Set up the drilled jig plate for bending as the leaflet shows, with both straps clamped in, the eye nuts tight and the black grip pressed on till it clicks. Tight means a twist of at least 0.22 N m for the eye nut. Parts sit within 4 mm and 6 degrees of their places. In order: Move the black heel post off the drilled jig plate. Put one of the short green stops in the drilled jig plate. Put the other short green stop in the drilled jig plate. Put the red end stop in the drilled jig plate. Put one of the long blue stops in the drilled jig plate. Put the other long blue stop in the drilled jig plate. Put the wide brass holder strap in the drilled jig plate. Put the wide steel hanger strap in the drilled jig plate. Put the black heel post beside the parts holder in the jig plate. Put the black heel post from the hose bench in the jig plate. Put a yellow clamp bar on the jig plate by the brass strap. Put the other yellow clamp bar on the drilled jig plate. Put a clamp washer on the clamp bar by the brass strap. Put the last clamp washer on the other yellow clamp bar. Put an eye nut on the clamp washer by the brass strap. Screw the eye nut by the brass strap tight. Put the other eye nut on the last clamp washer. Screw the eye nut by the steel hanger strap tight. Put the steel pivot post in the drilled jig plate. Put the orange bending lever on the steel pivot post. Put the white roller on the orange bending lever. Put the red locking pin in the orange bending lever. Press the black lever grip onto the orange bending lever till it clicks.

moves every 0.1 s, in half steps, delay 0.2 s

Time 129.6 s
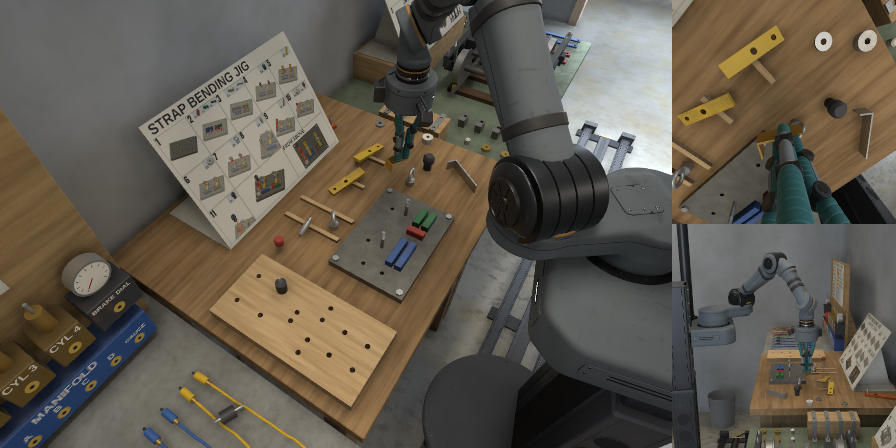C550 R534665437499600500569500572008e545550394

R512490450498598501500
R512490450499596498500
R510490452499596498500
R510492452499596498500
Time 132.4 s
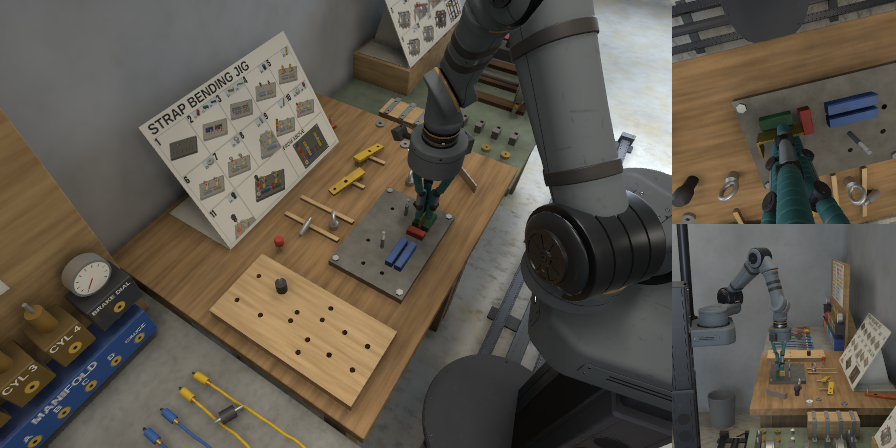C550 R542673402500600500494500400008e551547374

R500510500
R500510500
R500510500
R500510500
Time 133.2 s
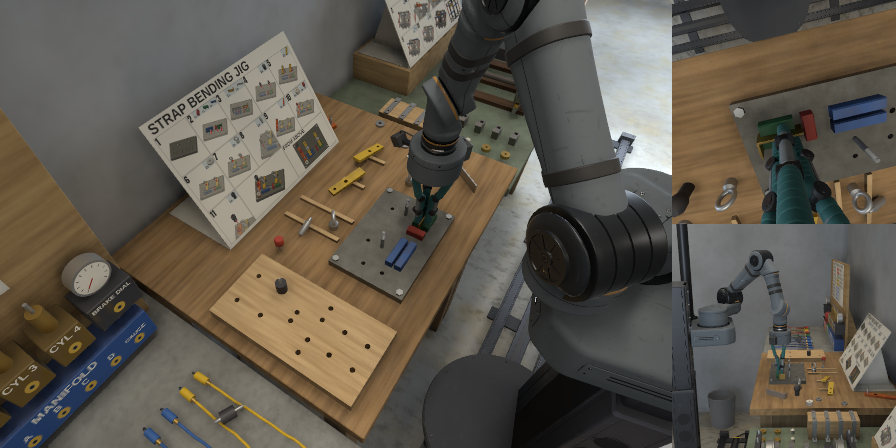C550 R542676402500600500494501400008e550550376

hold
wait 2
R500500500500500500514
R500500500500500500510
hold
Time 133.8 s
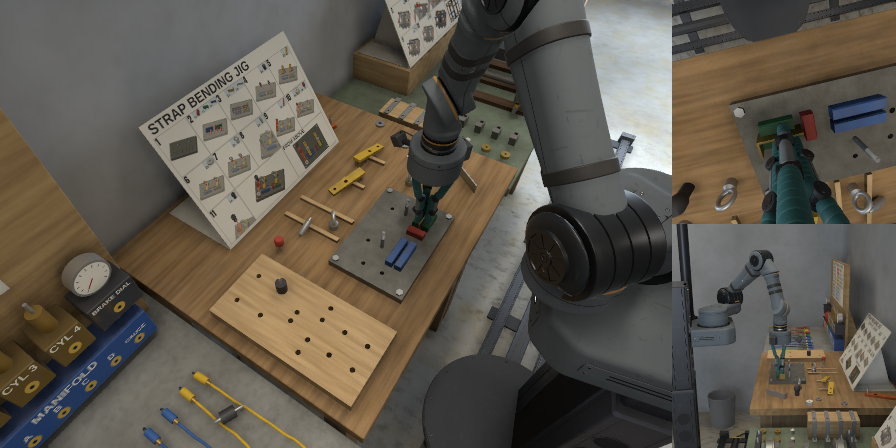C550 R542676402500600500494500400008e550550376

hold
R500498500
R500482500
R502464503500500500508
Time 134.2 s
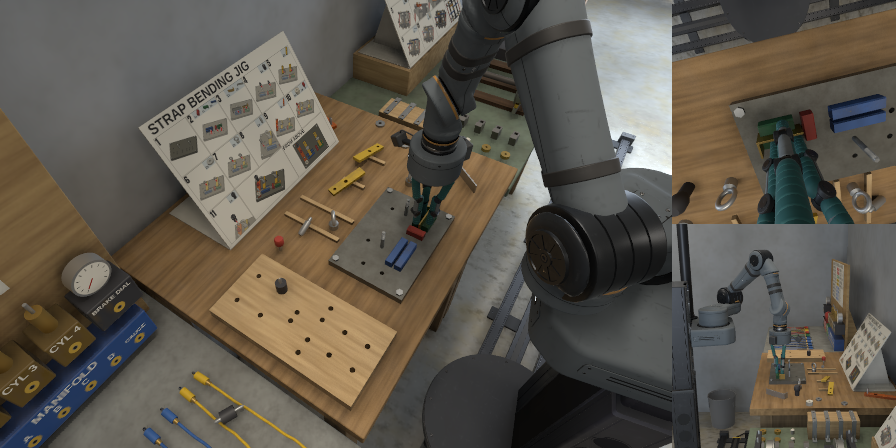C550 R542675402500600501494501400018e550549376

R513458518500502500500
R528466537500504500500
R545484561498506501500
R560500580498506501500
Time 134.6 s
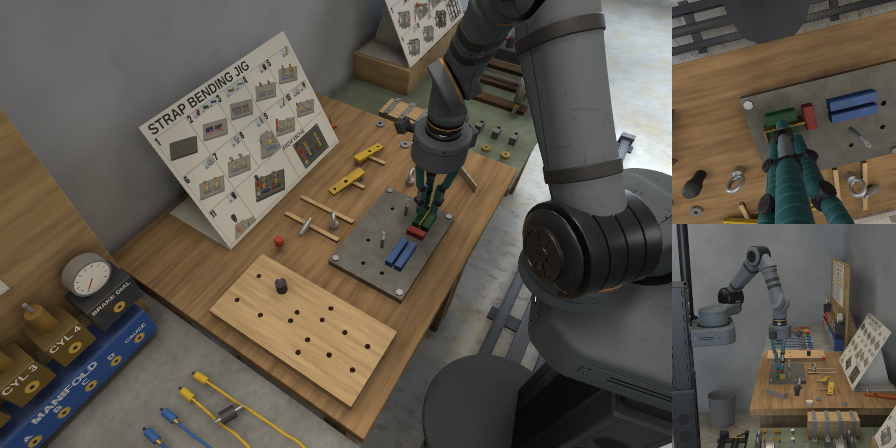C550 R545667406500600501492501400018e553544374

R567506590500508500500
R569506589500508500500
R565506584500508500500
R562506579502506499500
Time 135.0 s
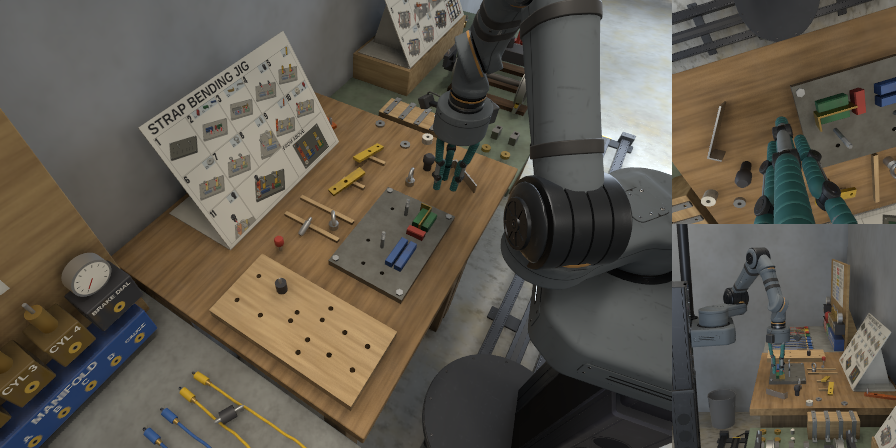C550 R560668425500600500487500401026e560548388

R552504568502506499500
R542504554502506499500
R528510537
R514516520
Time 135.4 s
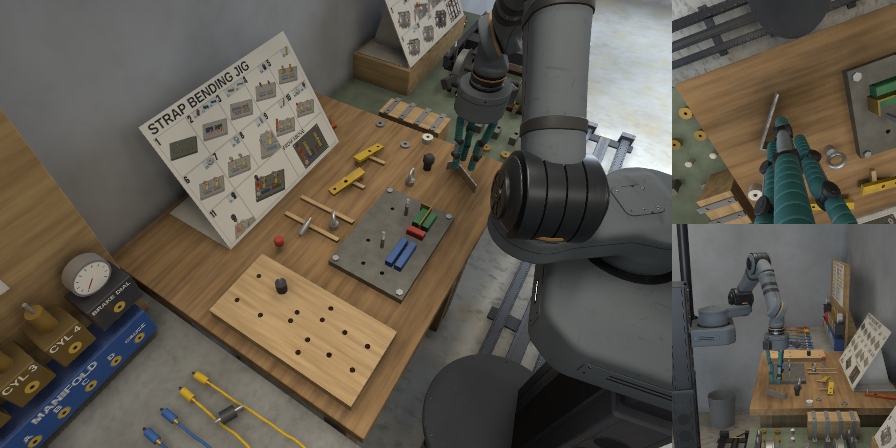C550 R572669441500600499482499402026e566552400

R506516508
R501512502
R500508500
R500504500
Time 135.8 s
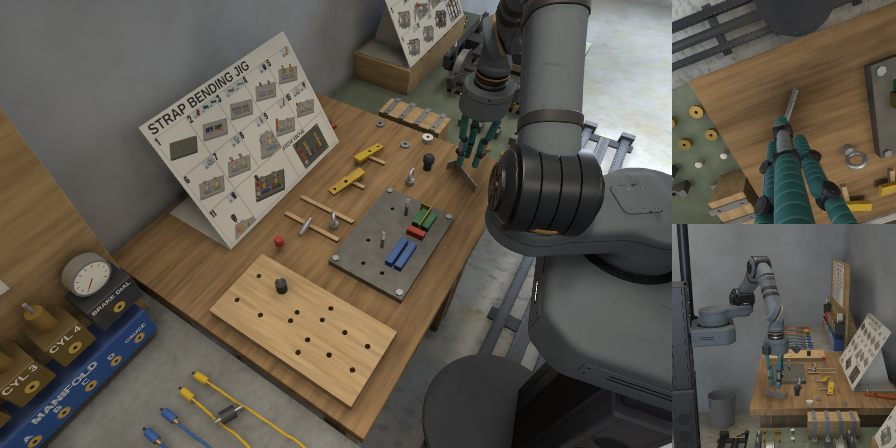C550 R573672442500600500482500402026e568555403

R500502500
hold
hold
R501516497e501514502
R501530497500498500500e502526503
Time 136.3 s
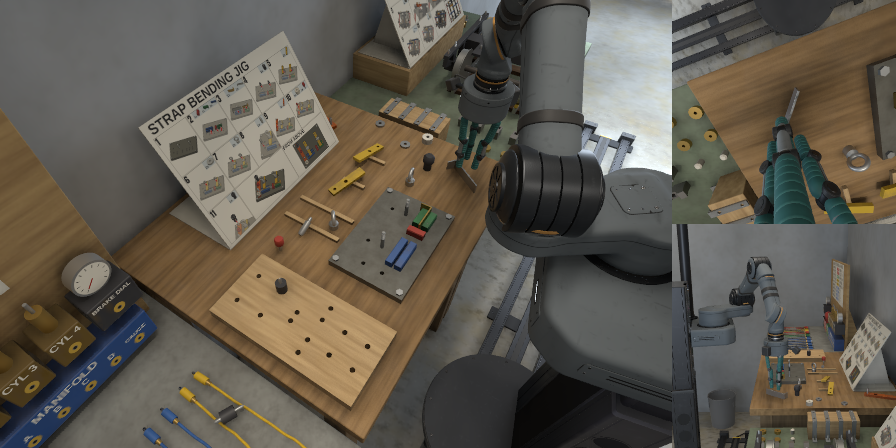C550 R573673442500600500482500402026e568556403

R501532497e502522506
R500524500
R500514500
hold
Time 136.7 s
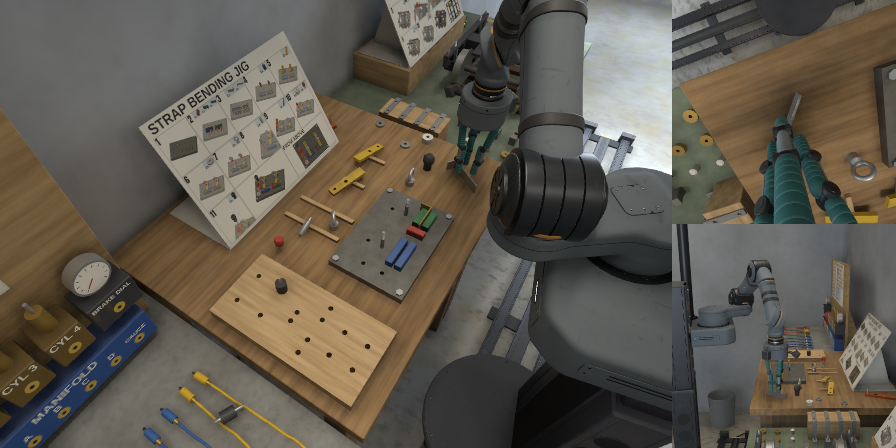C550 R574679442500600500483500402026e568560404

hold
R500500500500500500475
hold
hold
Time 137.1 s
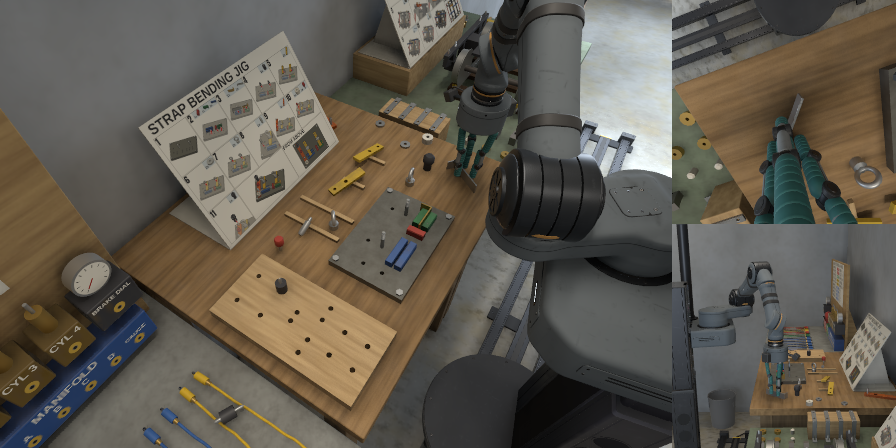C550 R574680442500600500483500402026e568560404

hold
hold
hold
hold
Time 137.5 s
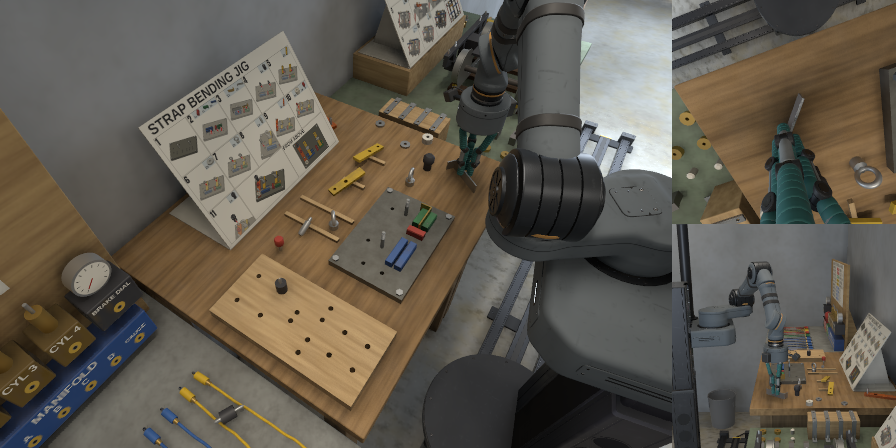C550 R573680442500600500483500402009e568561405

hold
hold
hold
R500478500
R500456500
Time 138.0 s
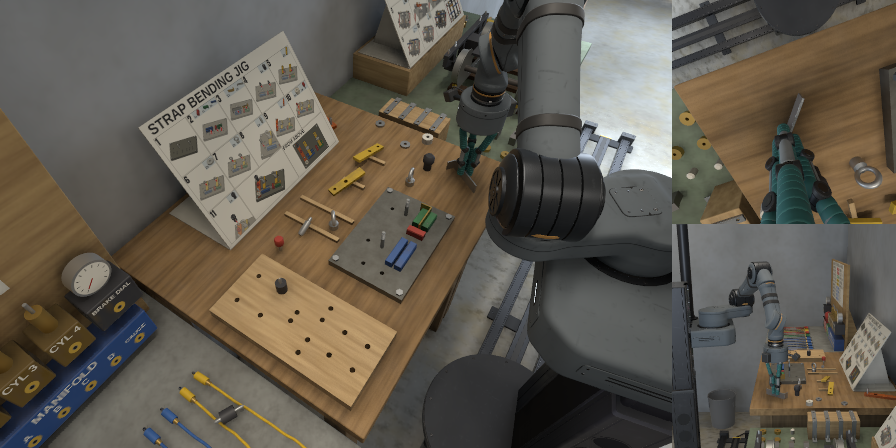C550 R573680442500600500483500402008e568561405

R498446497500496500500
R493448490500490500500
R482458474498474501500
R467470455498454501500
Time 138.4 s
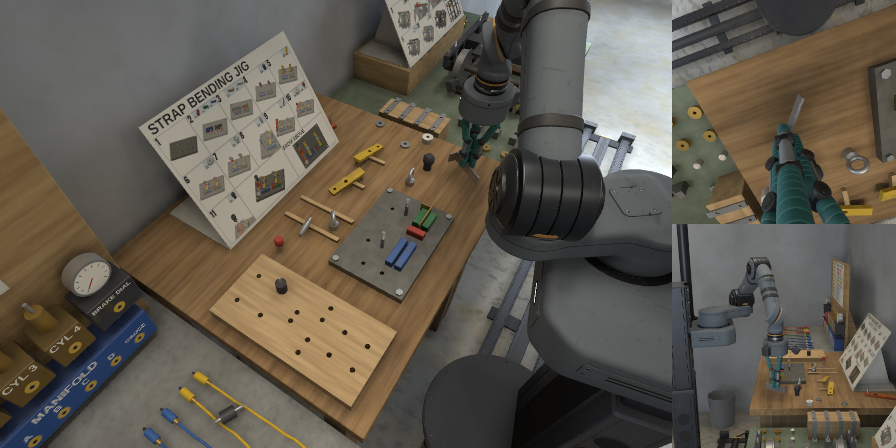C550 R573669441500600501486501401008e567553399

R450478435500432500500
R439482418500416500500
R435484409499408498500
R432484406497404499500
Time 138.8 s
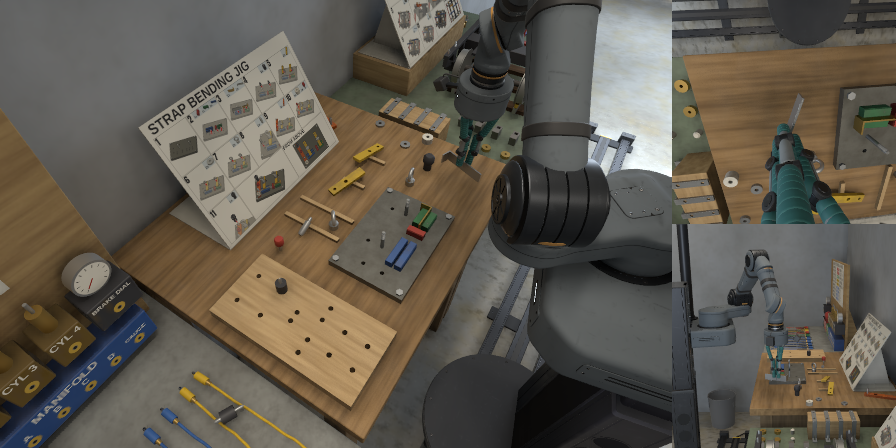C550 R564664430500600501527501404008e562546387

R430484405497402499500
R430484405498402501500
R431486407498404501500
R433486410497406499500
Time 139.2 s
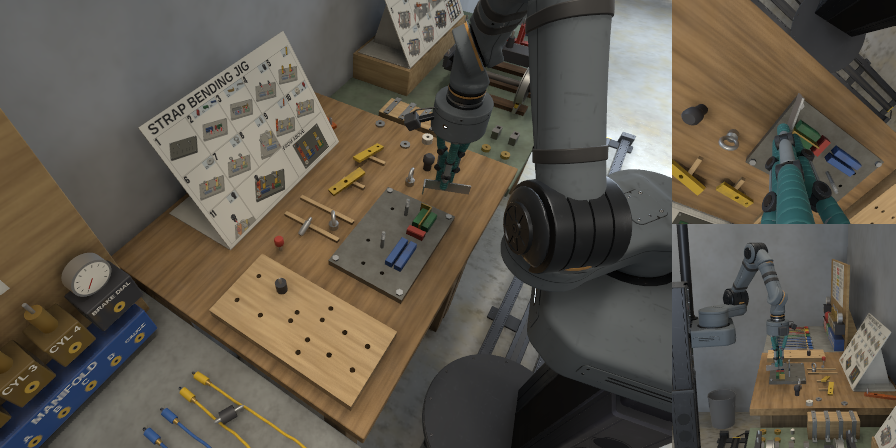C550 R547660406500600501590500456008e555539371

R438486417497414499500
R444488427497424502500
R456498440497438502500e488500462
R467510455498452501500e489508474
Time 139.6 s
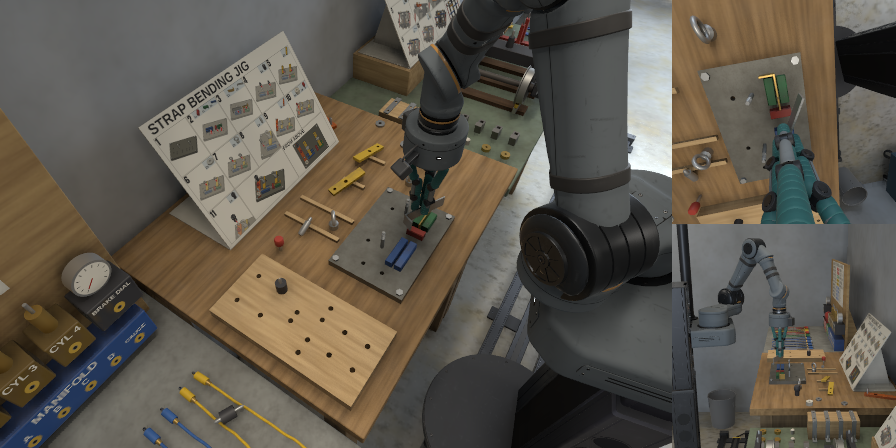C550 R533657388500600501598500521008e549536357

R479528473500472500500
R489544488500488500500
R496546498498496501500
R500538500
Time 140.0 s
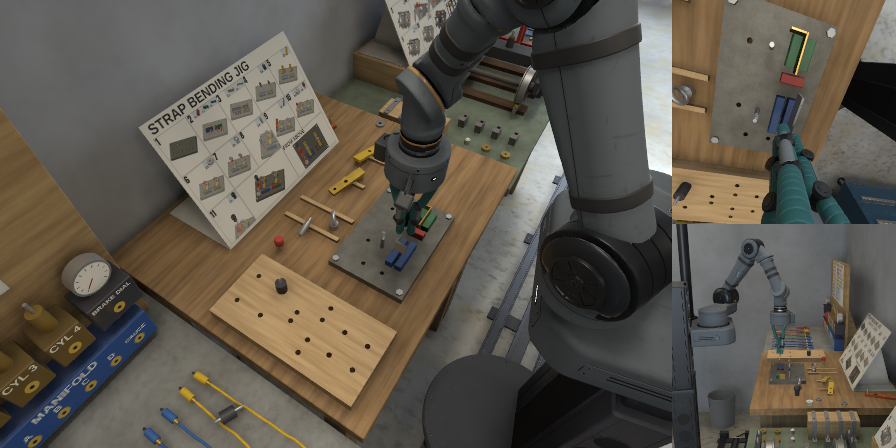C550 R528663381501600500590499544008e546539355

R503526501
R502516499
R499508498
R500504500
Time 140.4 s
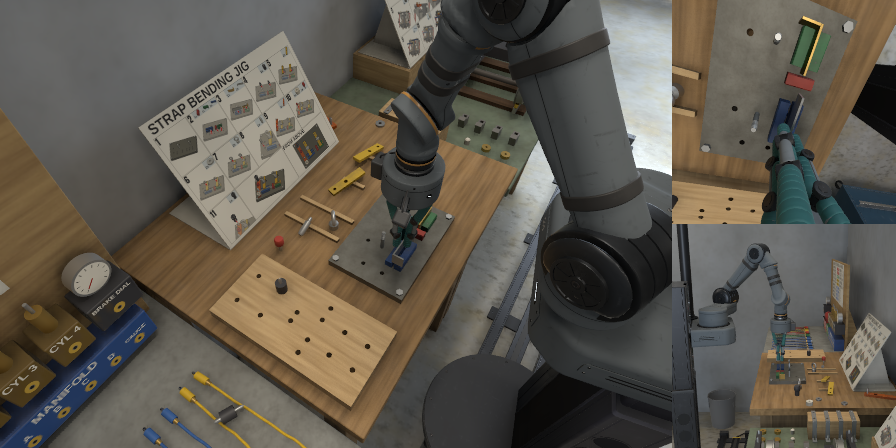C550 R528669381500600500590500544008e543543359

R500502500
hold
hold
R500500500
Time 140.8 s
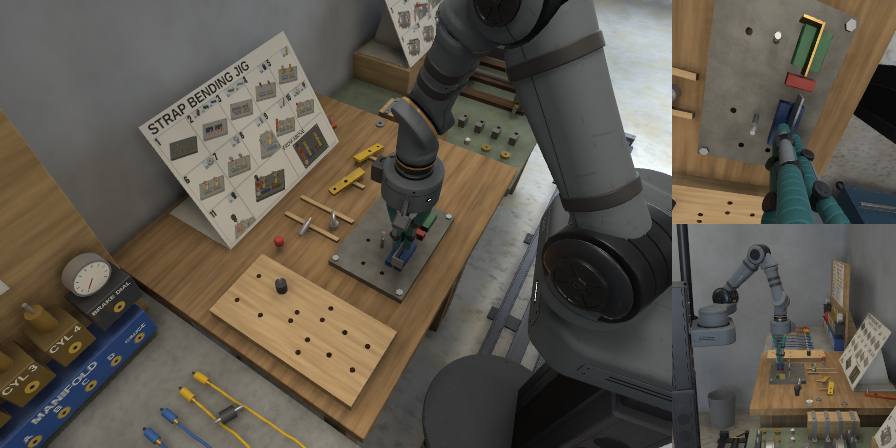C550 R528670381500600500590500544008e543544359

R501504502
R501508502500498500500
R499510503
R500510500
R500510500
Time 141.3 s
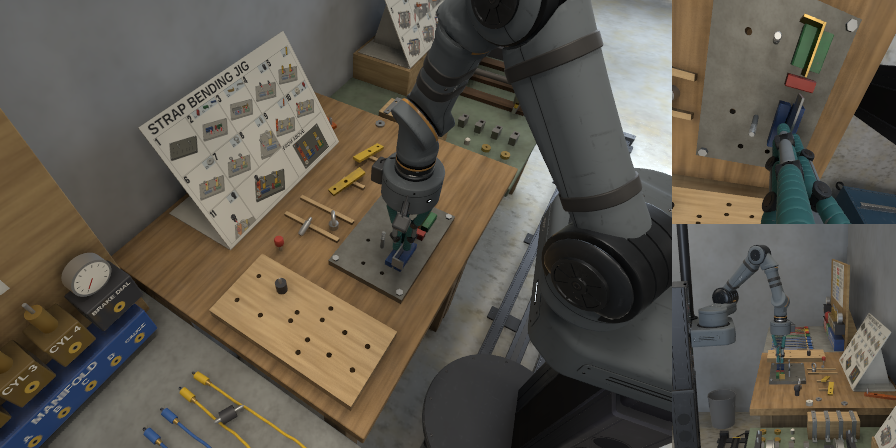C550 R528671381500600500589500545008e543545360

R500510500
R500510500
R500510500
R500510500
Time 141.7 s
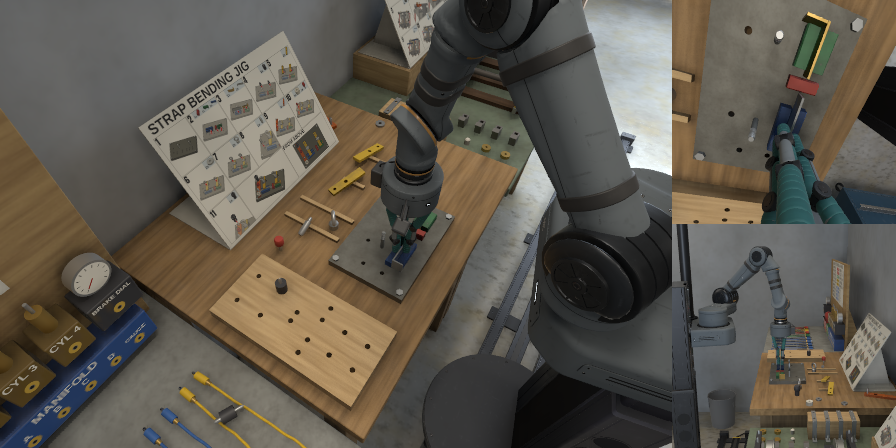C550 R528674381500600500589500545008e542546362

R500510500
hold
hold
R500504500500500500515
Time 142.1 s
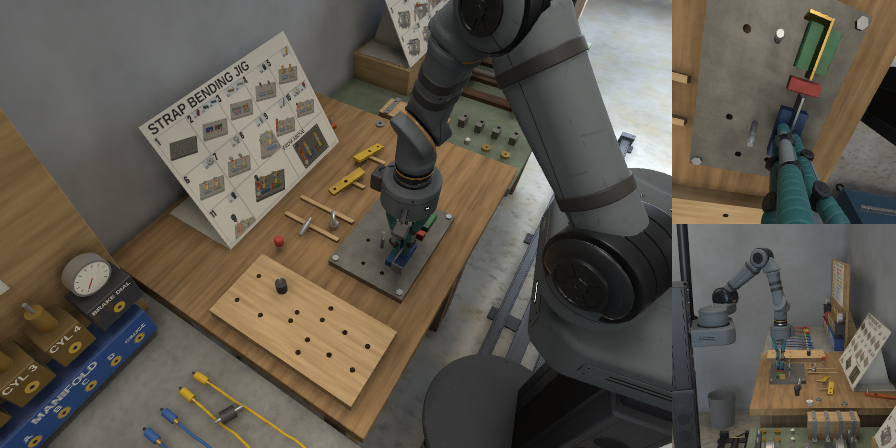C550 R528676381500600500589500545008e541547362

R500504500500500500510
hold
hold
R500500500
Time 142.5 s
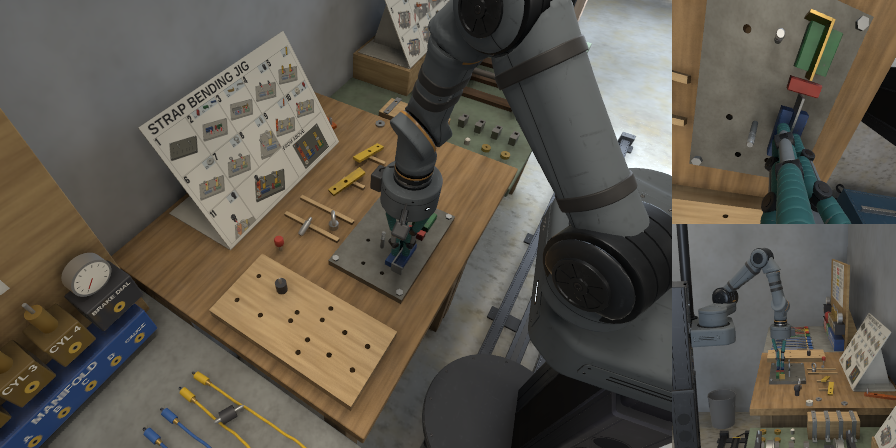C550 R528676381500600500589500545014e541547362

R500482500
R500458500
R496440498
R487438495500496500515
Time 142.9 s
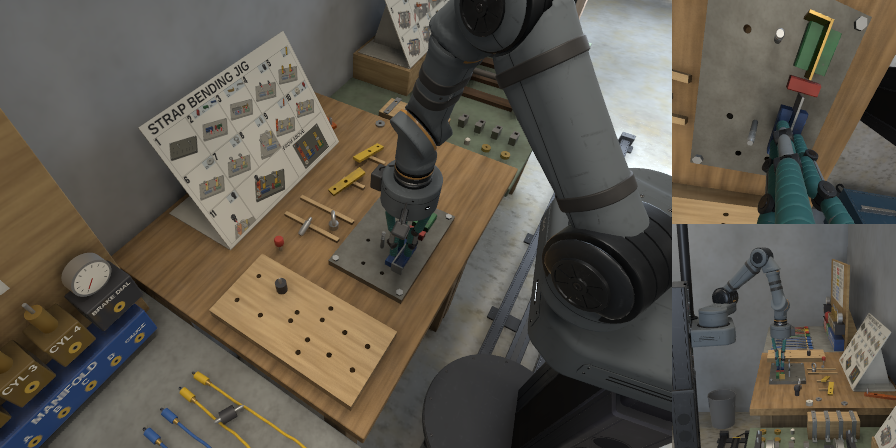C550 R528671381500600500589500545018e543544360

R461452486500486500500
R431470477499476498500
R405484468499468498500
R391494461500464500500
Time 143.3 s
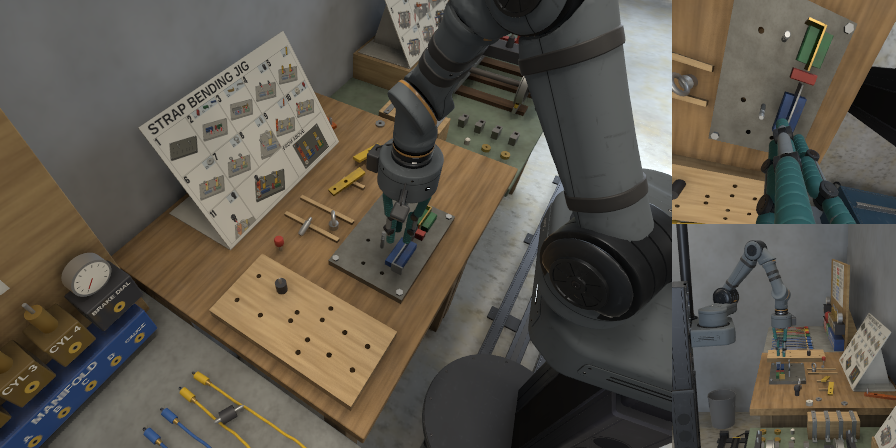C550 R522661379500600500586500551028e542538352

R385498460498462501500
R385498460498460501500
R386498462499462503500
R391500461499464503500
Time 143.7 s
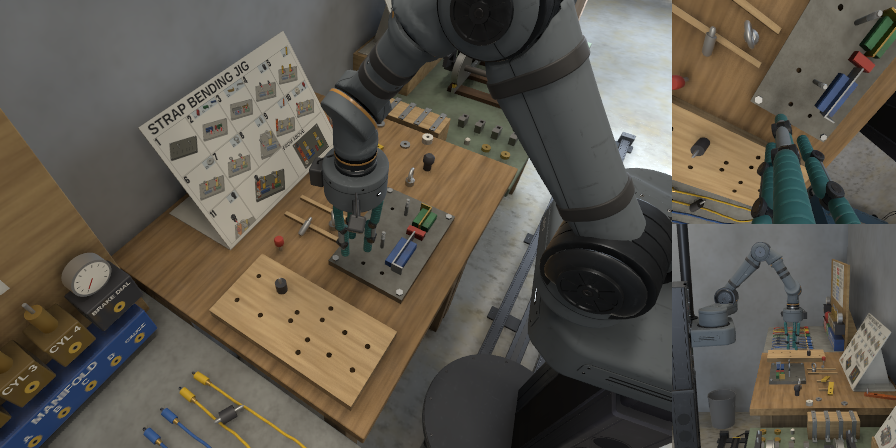C550 R498659371501600500568499573033e528543347

R406500466499468503500
R420500472498472504500e462532487
R444506483498480504500e474524494
R465512488499488503500e479518498
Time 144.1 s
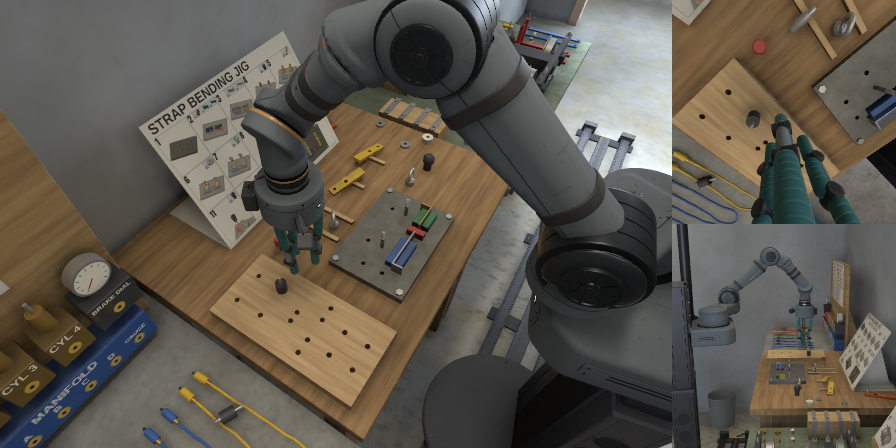C550 R476659363501600501547499588033e517550343

R482514495
R494512499
R500510500
R501506502
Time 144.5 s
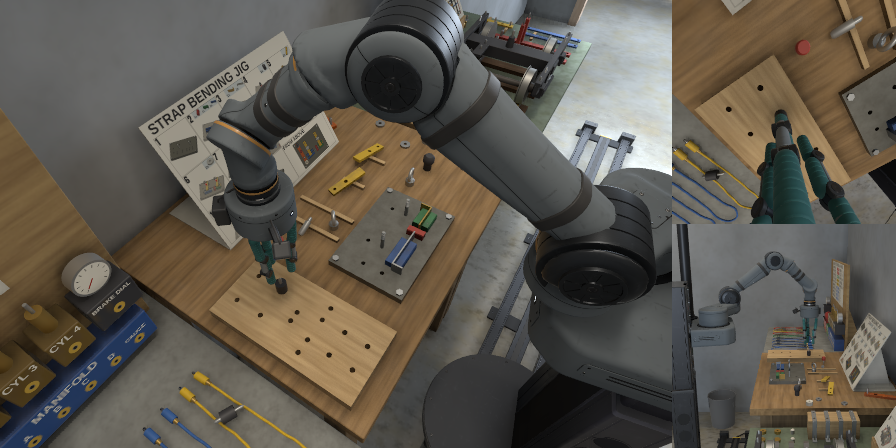C550 R469662360501600500540500592033e513553343

hold
hold
hold
R500514500
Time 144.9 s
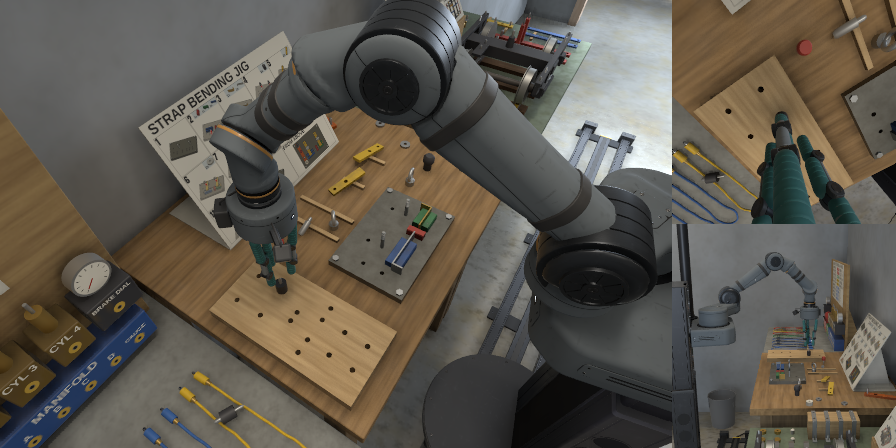C550 R469663361500600500540500592033e513553343

R501530502
R499536503
R498534501
R500532500
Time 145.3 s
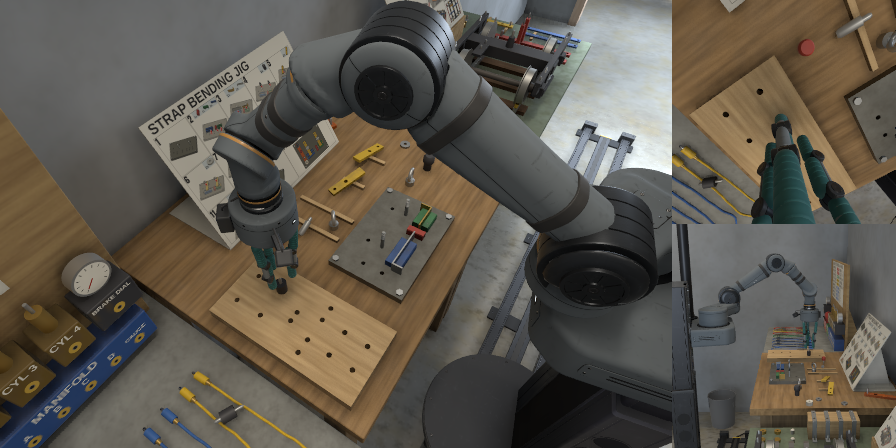C550 R470668361500600500540500592033e512556344

R500532500
R500528500
R500522500
R502512499
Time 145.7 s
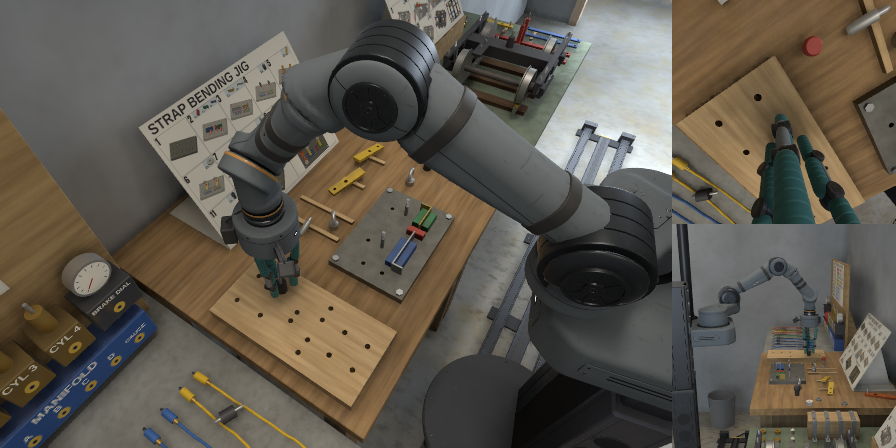C550 R469675361500600500540500592033e509560345

hold
R500500500
R500500500500500500478
hold
hold
